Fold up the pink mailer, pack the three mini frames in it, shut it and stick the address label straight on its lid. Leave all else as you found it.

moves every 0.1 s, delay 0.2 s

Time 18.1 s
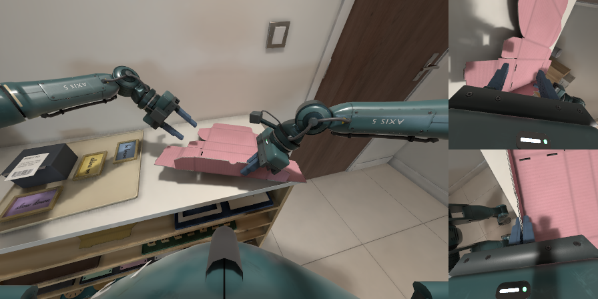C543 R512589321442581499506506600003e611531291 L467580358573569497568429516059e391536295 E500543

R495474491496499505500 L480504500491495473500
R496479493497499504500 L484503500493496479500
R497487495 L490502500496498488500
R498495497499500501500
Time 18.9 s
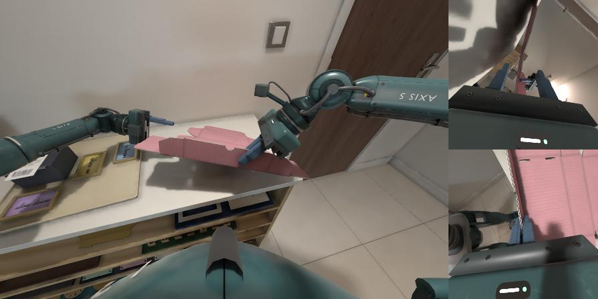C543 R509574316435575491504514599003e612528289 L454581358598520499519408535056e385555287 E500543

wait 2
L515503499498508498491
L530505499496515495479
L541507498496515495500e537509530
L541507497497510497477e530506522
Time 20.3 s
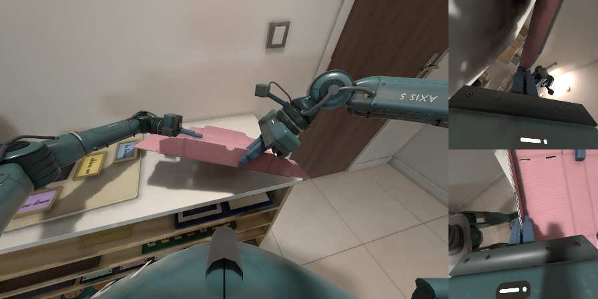C543 R509574316435575492504515599003e613528289 L478586357597513478520409536003e402560300 E500543

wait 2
R499502500 L501500501504500500500
R499504501501498499500 L501499502509501499500
R499507502502498498500 L502499504518502498500
R499510502503498498500 L502499504525503497500
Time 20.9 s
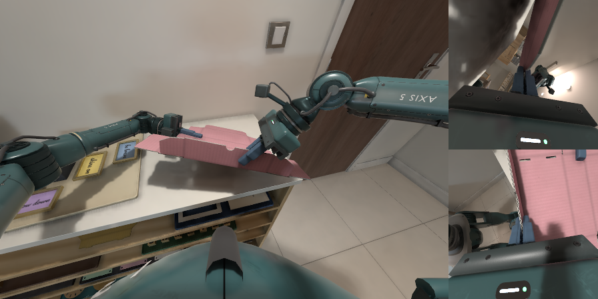C543 R509574316435575492504515599003e613528289 L478585357597513478519407532003e402561301 E500543

R499514503503498497500 L502501504530503496500
R499517504504497497500 L501504504532503495500
R499519506504498496500 L500507503533503495500
R499521505505498496500e492499507 L500509502534503495500
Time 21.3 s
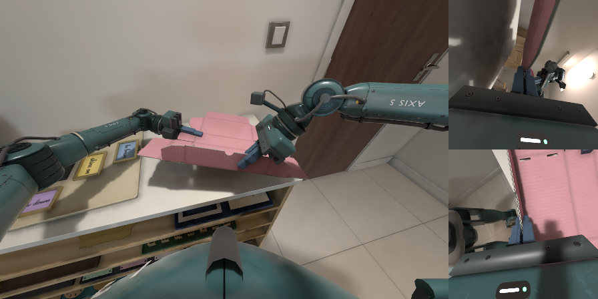C543 R509579317438578493503511599003e611528290 L479585359597515480514401497003e403561301 E500543

R499521505505498496500e492499507 L500510500534502495500
R498521505504498496500e491500508 L500511499534502496500
R498521506504498496500 L500512498534502496500
R498521506504498496500 L500513497534502496500e493507492
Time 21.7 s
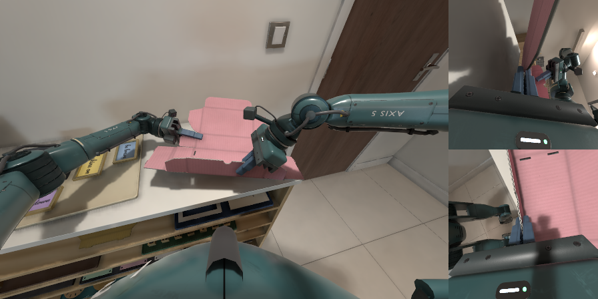C543 R508588319444582497501504600003e608528293 L478588360598516485507412452003e402565299 E500543

R499521505505499496500 L500513495533502496500e493509491
R498522504505499496500 L500513494533501496500e493512490
R499521505504499497500 L500514494533501497500
R498519505502499498500 L500514494532501498500
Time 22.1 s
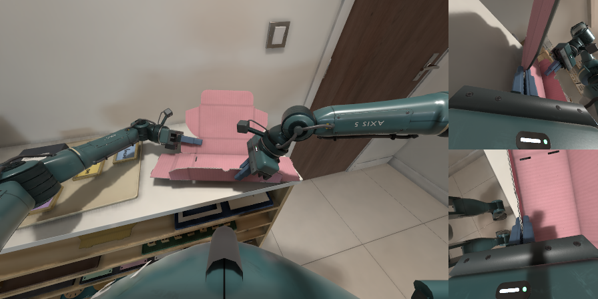C543 R508597321448586501500499600003e605529296 L478593359598515491501444417003e399569296 E500543

R499516504500499499500 L501513493529501499500
R499512503499499499500 L501511493525501500500
R499508502 L501508494518500500500
R499505502499500500522 L501506496512500501500
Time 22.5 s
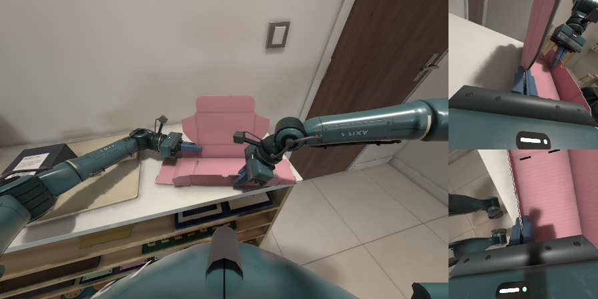C543 R508605323451587502499497600003e602531299 L478598357599515497500483401003e397575291 E500543

L501506498506501501500
hold
hold
hold
